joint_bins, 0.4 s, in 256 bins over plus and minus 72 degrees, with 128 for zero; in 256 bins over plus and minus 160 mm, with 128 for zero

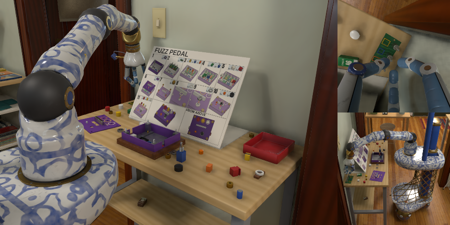R joints -31 62 -9 39 8 66 34, 673 331 100, 21 10 -97, 97 -15 19, 17, tips 0 -17 147, 14 8 146, -14 8 146. Torso joints 532. Base. Camera -272 -591 432, 74 58 -34, 62 -78 0

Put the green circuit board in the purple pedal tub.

129 131 128 127 128 125 130 32 128 128 128 128 128 128 128 128 128 128 128 128 128
